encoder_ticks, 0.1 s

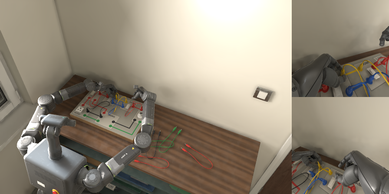R joints 107 26 -83 49 114 -55 21, 727 -97 991, -11 63 -77, 98 18 0, 12, tips 15 28 124, 16 66 126, 6 43 74, -10 40 66, -21 39 59. L joints 100 26 -88 58 101 -40 36, 737 67 898, -2 -63 -78, -100 6 -2, 6, tips 19 -33 124, 16 -62 125, 6 -45 64, -10 -43 57, -22 -41 51. Torso joints 168. Base. Camera -383 -727 2364, 61 30 -74, 45 -89 2
3267,2344,1108,2608,3345,1421,2286,12,15,28,124,16,66,126,6,43,74,-10,40,66,-21,39,59,3186,2346,1051,2711,3196,1594,2458,6,19,-33,124,16,-62,125,6,-45,64,-10,-43,57,-22,-41,51,168,0,0,2048

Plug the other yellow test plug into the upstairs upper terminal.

3266,2344,1108,2607,3345,1421,2286,11,15,27,124,15,66,125,6,44,74,-10,40,66,-22,39,59,3188,2345,1052,2709,3197,1592,2459,7,16,-32,124,15,-63,125,6,-43,69,-10,-43,60,-21,-40,56,168,0,0,2048
